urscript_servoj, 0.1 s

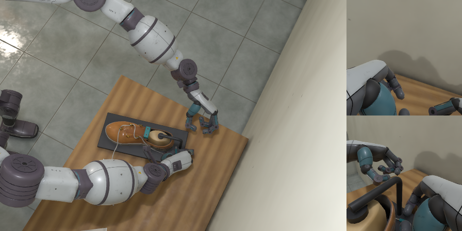R joints 123 21 -140 60 11 20 138, 946 -75 13, -13 48 -87, 95 31 3, 3, tips 24 42 133, 27 75 136, 8 54 93. L joints 114 17 -129 45 27 25 145, 1017 12 57, -4 -82 -57, -100 4 1, 11, tips 24 -35 134, 26 -78 135, 9 -54 93. Torso joints 431. Base. Camera 935 -516 1613, -2 35 -94, 98 19 5
servoj([2.1445, 0.3655, -2.4508, 1.0494, 0.1944, 0.3484, 2.4117]) # right
rq_move(249) # right
set_thumb([0.024, 0.042, 0.133]) # right
set_index([0.027, 0.075, 0.136]) # right
set_middle([0.008, 0.054, 0.093]) # right
servoj([1.9840, 0.2983, -2.2493, 0.7894, 0.4736, 0.4282, 2.5246]) # left
rq_move(232) # left
set_thumb([0.024, -0.035, 0.134]) # left
set_index([0.026, -0.078, 0.135]) # left
set_middle([0.009, -0.054, 0.093]) # left
set_torso([0.431])
set_base([0.000, 0.000, 0.0000])

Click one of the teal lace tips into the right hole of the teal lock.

servoj([2.1345, 0.3660, -2.4388, 1.0422, 0.1766, 0.3465, 2.4220]) # right
set_thumb([0.024, 0.041, 0.134]) # right
servoj([1.9864, 0.2978, -2.2507, 0.7884, 0.4733, 0.4295, 2.5269]) # left
rq_move(234) # left
set_thumb([0.024, -0.033, 0.134]) # left
set_index([0.026, -0.077, 0.135]) # left
set_torso([0.430])
set_base([0.000, 0.000, -0.0002])
